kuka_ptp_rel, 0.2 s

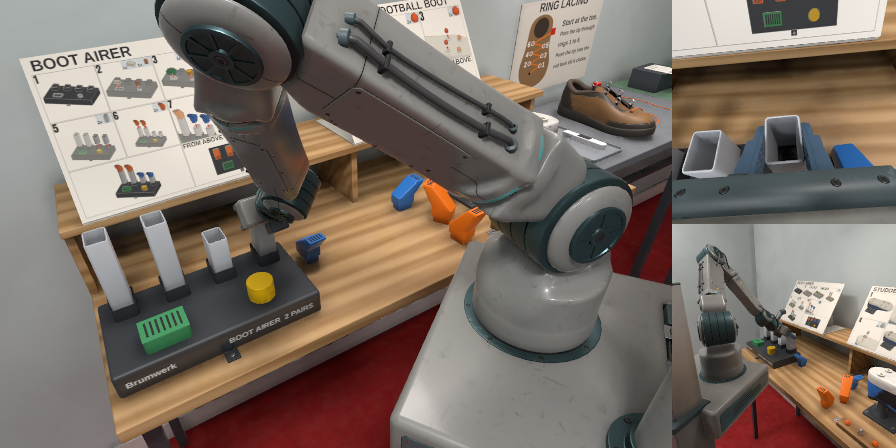R joints -47 48 -51 136 7 -30 46, 564 -59 149, 68 -42 -60, -53 -85 0, 35. Torso joints 577. Base. Camera 80 495 603, 41 -72 -56, -88 -46 -5

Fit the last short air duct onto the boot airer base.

PTP_REL {A1 0.35, A2 0.66, A3 0.50, A4 -0.17, A5 0.22, A6 -0.45, A7 0.26}
GRIP(22.2)
